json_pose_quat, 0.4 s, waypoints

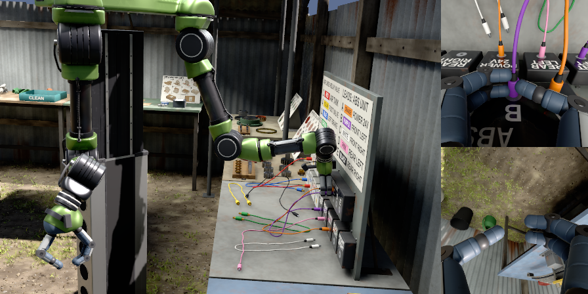R 369 -420 192, 26 -5 -96, 18 98 0, 25, tips 0 -21 130, 12 20 131, -12 20 131. L 445 573 184, 10 8 -99, -63 77 0, 4, tips 0 9 125, 12 -11 130, -12 -12 131. Base. Camera 1354 -896 766, -69 68 -24, 70 72 5
{"right": {"position": [0.369, -0.420, 0.192], "rotation": [0.134, 0.088, 0.987, -0.011], "gripper": 0.025, "thumb": [0.000, -0.021, 0.130], "index": [0.012, 0.020, 0.131], "middle": [-0.012, 0.020, 0.131]}, "left": {"position": [0.445, 0.573, 0.184], "rotation": [0.058, -0.336, 0.940, 0.021], "gripper": 0.004, "thumb": [0.000, 0.009, 0.125], "index": [0.012, -0.011, 0.130], "middle": [-0.012, -0.012, 0.131]}, "base": [0.000, 0.000, 0.000]}

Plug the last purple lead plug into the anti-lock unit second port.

{"right": {"position": [0.369, -0.419, 0.192], "rotation": [0.133, 0.088, 0.987, -0.012], "index": [0.012, 0.021, 0.130], "middle": [-0.012, 0.021, 0.131]}, "left": {"position": [0.452, 0.579, 0.185], "rotation": [0.060, -0.335, 0.940, 0.021], "gripper": 0.000, "thumb": [0.000, -0.005, 0.116], "index": [0.012, 0.003, 0.122], "middle": [-0.012, 0.003, 0.121]}, "base": [0.000, 0.000, -0.001]}
